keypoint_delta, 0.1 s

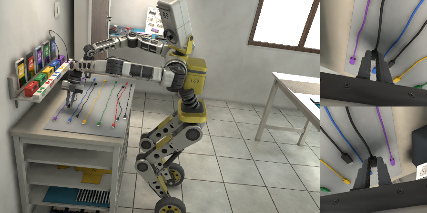R -396 730 1792, -11 94 32, -98 -16 14, 15. L -401 737 1374, -12 94 -32, 98 16 11, 11. Base. Camera 792, 6 45 89, 99 -13 0

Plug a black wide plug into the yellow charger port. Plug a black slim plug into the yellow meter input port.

R505478492470502481501504481 L509481494474502522497503520 B500500500
